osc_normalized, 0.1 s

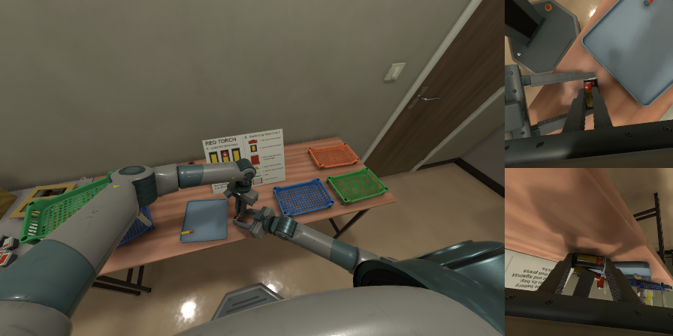R 490 -53 19, 60 58 -55, -69 72 1, 62. L 490 -55 47, -17 16 -97, 72 69 -1, 13. Base. Camera 130 -22 776, 64 -16 -75, -25 -97 0

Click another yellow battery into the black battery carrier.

[0.002, -0.002, -0.005, -0.005, -0.006, 0.009, 0.18, -0.005, 0.003, -0.003, -0.059, -0.053, 0.013, 1.00, 0.000, 0.000, 0.000]
